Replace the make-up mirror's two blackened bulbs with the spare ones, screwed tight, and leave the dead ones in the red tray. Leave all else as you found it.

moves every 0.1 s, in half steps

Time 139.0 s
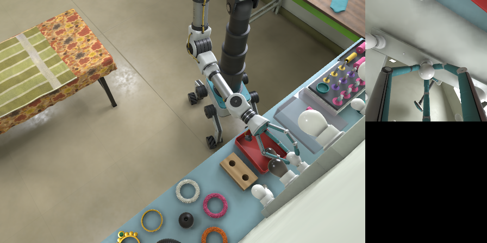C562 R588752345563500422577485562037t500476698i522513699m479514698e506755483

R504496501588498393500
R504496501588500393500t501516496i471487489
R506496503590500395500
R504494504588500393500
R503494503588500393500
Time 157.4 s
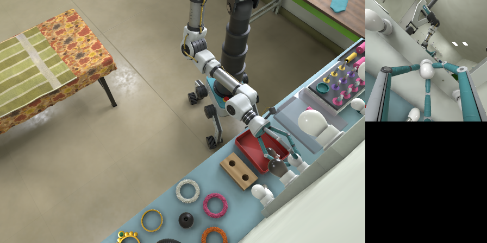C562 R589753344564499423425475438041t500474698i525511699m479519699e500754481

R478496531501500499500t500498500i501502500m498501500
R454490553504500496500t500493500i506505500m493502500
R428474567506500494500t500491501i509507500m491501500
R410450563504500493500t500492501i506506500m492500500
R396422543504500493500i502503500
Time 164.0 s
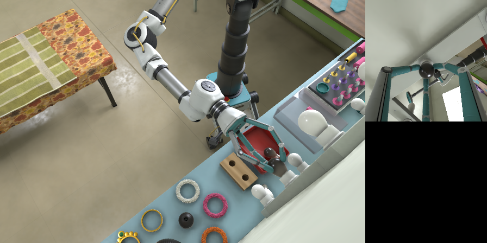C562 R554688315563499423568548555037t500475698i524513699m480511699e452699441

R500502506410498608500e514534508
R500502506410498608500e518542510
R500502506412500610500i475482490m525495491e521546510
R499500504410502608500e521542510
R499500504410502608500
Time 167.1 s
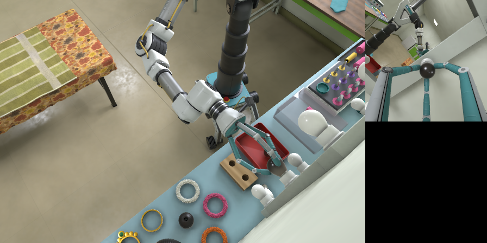C562 R553690316564501423430459442038t500476698i526515699m481513699e460712444

R501490507501502496500t500498500i501500500m499501500
R503490506508502486500t500498500i501501500m499501500
R504492504534500457500t500498500i502501500m499501500
R504494504562500426500t500494500i505503500m493504500
R504494504580500405500t500489501i507504500m488506500
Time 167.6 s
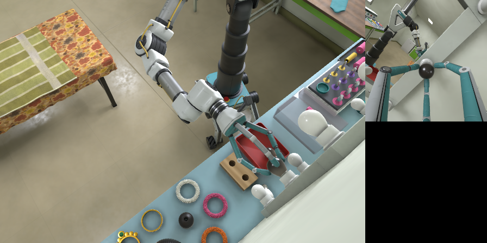C562 R553689316563500423424485437047t500471698i529516700m477515699e459712444

R503496503587500395500i504502500m490504500
R503496506590500392500t500495501i501501500
R501496504590500392500m499500500
R501494504590500392500
R504496504590500392500
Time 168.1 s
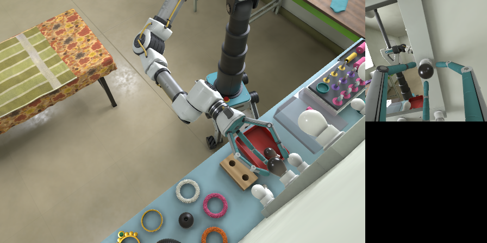C562 R553689316564500423450576459063t500462700i533519700m467519699e458710443

R504496504590500392500
R504496504591500393500
R503496506591500393500
R503494506590500392500
R503494506590500392500
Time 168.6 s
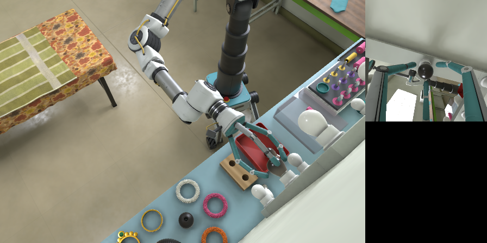C562 R553689316564500423526594521063t500462700i533519700m467519699e455704442

R504494504590500392500
R504494504590500392500
R503496506590500392500
R504496504590500392500
R503496503591500393500
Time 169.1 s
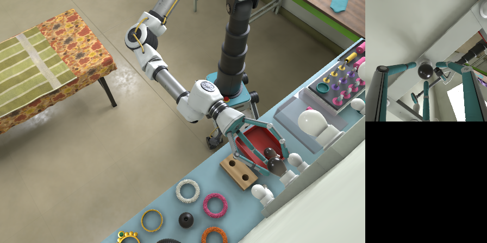C562 R553689316564499423576518563063t500462700i533519700m467519699e453701442

R503496503591500393500
R501496504590500392500
R501496504590502392500
R503498506588500393500
R503496503588500393500
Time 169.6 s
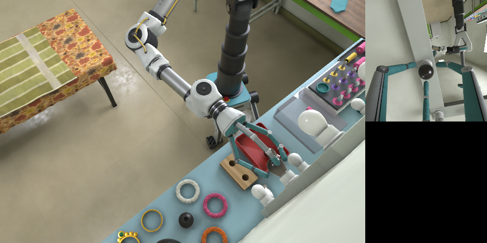C562 R553689316564500423550424542063t500462700i533519700m467519699e453702442

R503498503588500393500
R503496503590500392500
R501496504591500393500
R501498504591500393500
R501496504590500395500t500503500i498499500m502499501
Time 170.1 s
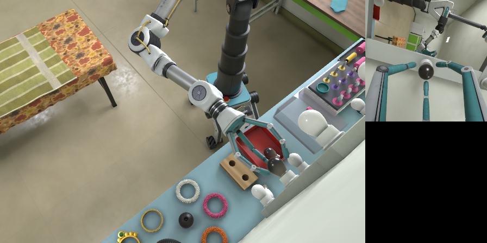C562 R553689316564500423475406479063t500462700i533519700m467519699e455707444

R503498503588502393500t500505499i495497499m505497500
R503496503587502395500t500510498i487493497m512493498
R503498503581500403500t500502500i498499500m503498500e527540510
R501498504572500416500t500504500i496498500m504497500
R501498504555500436500t500510498i489494498m511493497e518524507
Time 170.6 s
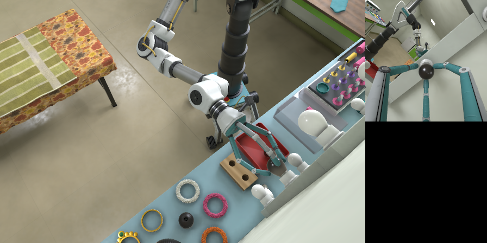C562 R553689316564500423426474438048t500469699i526515699m474515699e461716446

R501496504538502453500t500515496i482490495m518490495
Rt500496501i503502501m497502501
R501498504508500489500t500494502
R501498504503500497500t500494502i504503501m494501501
Rt500501501i501501501m498500501
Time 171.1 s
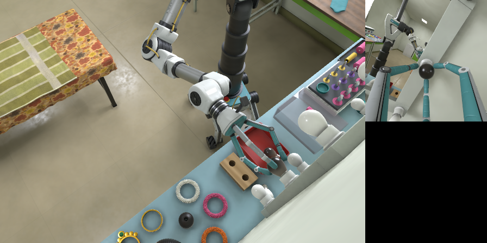C562 R553689316563500423423501437049t500469699i527515699m474515699e464719446

Rt500505500
Rt500505500m501500500
Rt500506500
Rt500505500
Rt500503499i495497499m504498499
Rt500509497i487492496m513493497
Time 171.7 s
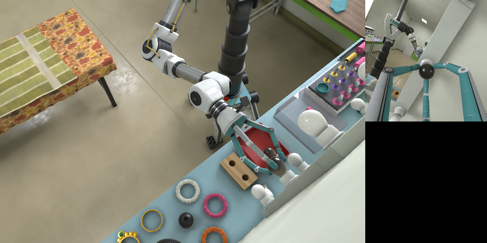C562 R554689316563500423423501437043t500475700i526515700m474515700e464720446

Rt500516494i478487492m522487493
R500496503492500509500t500521493i474485491m525486491
R501496504466500540500i475485491m523487491
R499496504440500573500m523488492
R499496504420500598500
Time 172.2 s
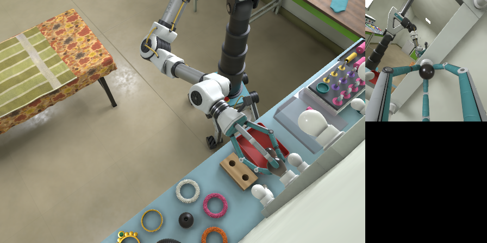C562 R554689316563500422424477439038t500476699i523514699m477512699e462717446

R499496504412500607500i477484492
R500494506410500608500
R500494506409498610500
R501494507409498610500
R501494507409498610500t500519494i477483492m524489492
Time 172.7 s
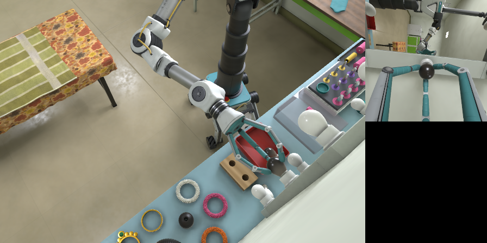C562 R553689315563500422476405481038t500476699i523514699m478512699e455708444

R501494507410498608500
R501496507410500608500
R503496508410500608500
R503496508410500608500
R503496508410498608500
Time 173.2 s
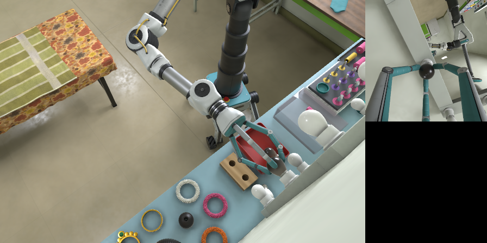C562 R553689315563499422552426543038t500476699i523513699m478512699e453703443

R503498508410498608500
R503498508410500608500
R503498508410500608500t500520494i478483491
R503500508410500608500
R503500508412500610500
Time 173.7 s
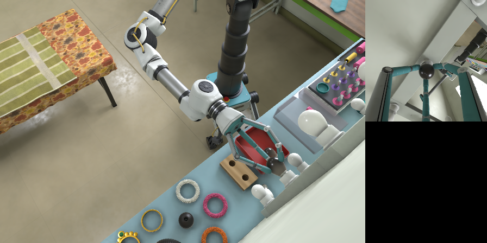C562 R553688316564499423576521562038t500476699i524513699m478512699e452700442

R503500508412500610500e510520504
R503500508410500608500e513530507
R501502507410500608500m522488492e518542510
R500502508410500608500
R499500507410500608500
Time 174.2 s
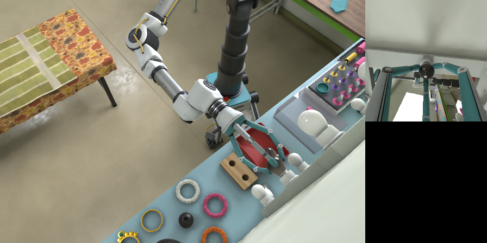C562 R553688316564500423524595520038t500476699i524512699m479512699e454703442

R499500507410500608500
R499500507410502608500
R499498507410502608500
R499498507410500608500
R497498509410500608500
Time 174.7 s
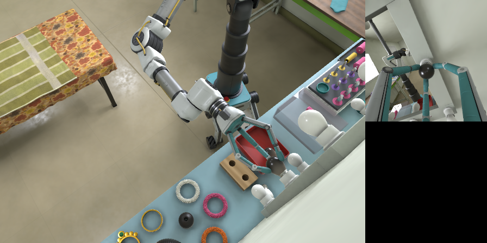C562 R553689316563501423448575458038t500476699i524512699m479512699e456708443

R497498509409500607500t500520494m521487492
R497496509410500605500
R497496509419500597500
R499494507429500587500
R503494506445500567500
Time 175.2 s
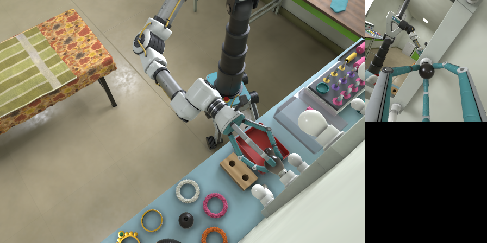C562 R552689317563500422423487437037t500476699i524512699m479512699e457711444

R504494504462500547500
R506494506478500526500
R503494506
hold
Ri476484491m520486492
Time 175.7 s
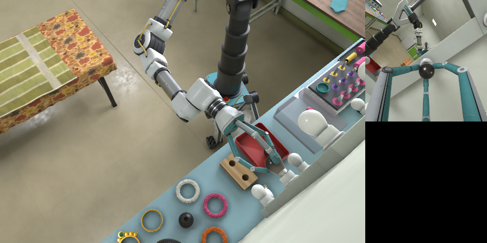C562 R552689317563500422429460442037t500476699i524512699m479512699e458712444

hold
hold
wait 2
R506492506
hold
hold
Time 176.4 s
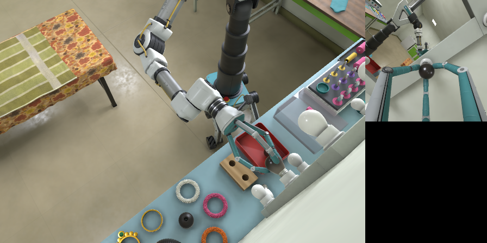C562 R552689317563500422429460442037t500476699i524512699m479512698e458711444

R504494507
hold
Rm520485492
hold
R493494518t501516496i481486493m516488494
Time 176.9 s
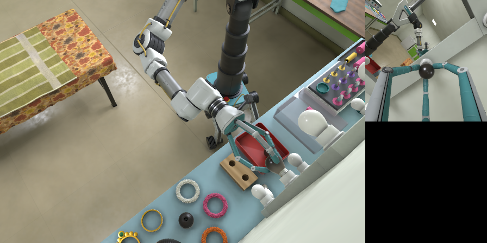C562 R552689317563500422429460442037t500476699i524512699m478511698e458711444

R475494540t501513497i484488495m512490496
R461502565506496500500t501512497i486489495m509492496
R455512582513492501500t501511497i488491496m508493497
R468530589527488501500t501510498i489491497m507494498
R487546591541484504500t501509498i490492497m506495498
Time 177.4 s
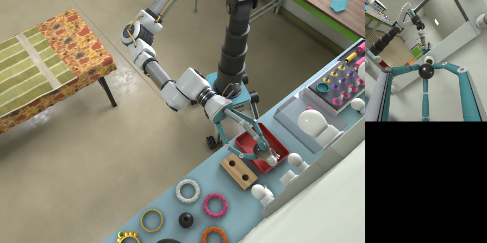C562 R545692329566505425431464437039t500475699i524512699m477511698e445706453

R505560586552480504500t501509498
R516570580559478505500i491492497m505496498
R525576572564480507500t501508498
R530576566564482509500i492492497
R534580562564486512500
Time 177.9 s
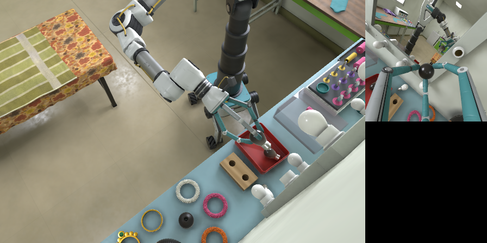C562 R548709346574536444442493419039t500475699i524512699m477511698e438696455

R536582558565488514500
R539584555564490515500
R540586551564490518500
R543588548562492519500
R544590546562494522500m504497499
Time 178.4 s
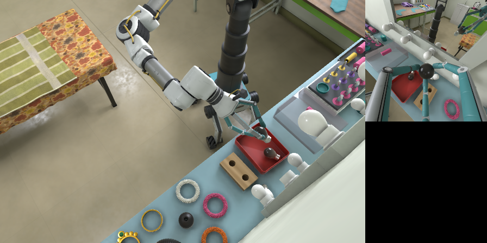C562 R556730359572564474447527419039t500475699i525512699m477511698e447697445

R546592545560498525500
R547596543558498526500
R547600541555500529500
R547604541553500529500
R547606538550500529500
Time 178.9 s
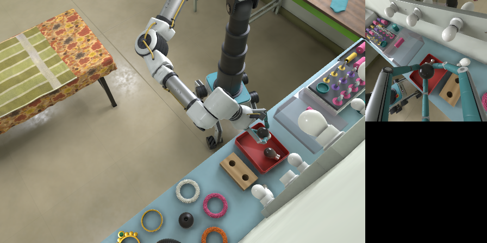C562 R565752370559581507441548435039t500475699i525512699m477511698e465702433

R544608535544502529500
R538604529537502528500
R530596524528502522500
R520580517518500515500
R511564511510500510500
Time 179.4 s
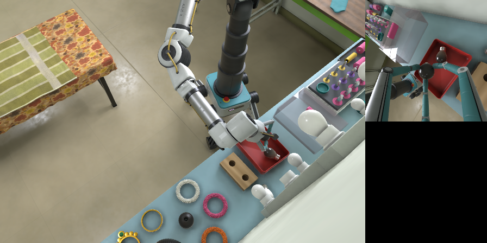C562 R571775377544585529431553450039t500475699i525512699m477511698e484707427

R506540506m505497499
hold
R501506504
hold
hold
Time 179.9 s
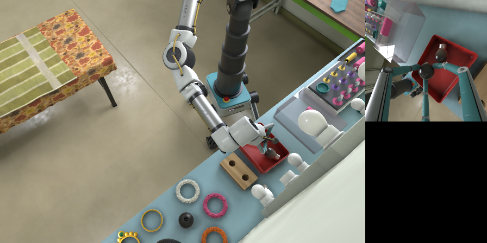C562 R572780378542585531430552451039t500475699i525512699m477511698e487708426

hold
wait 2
R499498501
R497498500
hold
hold
